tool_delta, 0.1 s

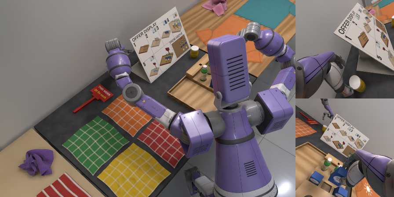R 390 1040 1169, 0 100 0, -74 0 67, 22, tips 13 27 125, 23 64 125, 6 64 125, -10 43 56. L -186 1107 1214, 0 100 0, -3 0 -100, 70, tips 15 -4 124, 24 -90 125, 6 -89 126, -10 -40 66. Base. Camera 1256, -2 77 64, 100 3 0

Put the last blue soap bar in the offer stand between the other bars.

R496497514500500499485t501512497i500496499m500493498r500500500 L500500500500500500501t500500500i500500500m500500500r500500500
